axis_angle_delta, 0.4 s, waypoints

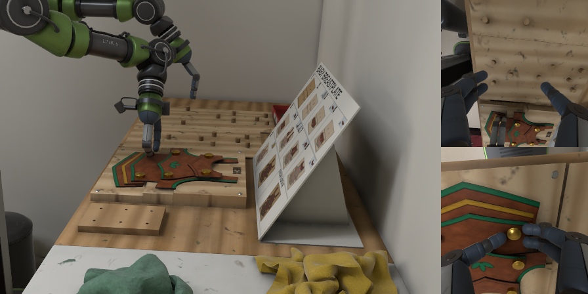R 371 -64 5, 0 1 -100, 5 100 1, 23, tips 0 -21 129, 12 20 130, -12 19 131. L 419 166 104, -1 -1 -100, 100 -8 -1, 89, tips 0 53 145, 12 -52 147, -12 -53 146. Base. Camera 465 -1261 453, 6 94 -33, 100 -5 4

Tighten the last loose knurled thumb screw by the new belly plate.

right position: 0.0 0.0 0.1; rotation: 0.00 0.00 1.00 60.6; gripper: 2.4; thumb: 0.0 0.0 0.0; index: 0.0 0.0 0.0; middle: 0.0 0.0 0.0
left position: 0.0 0.0 0.0; rotation: 0.99 -0.14 0.02 0.1; gripper: 8.9; thumb: 0.0 0.0 0.0; index: 0.0 -0.1 0.0; middle: 0.0 0.0 0.0
base: 0.0 0.0 0.0
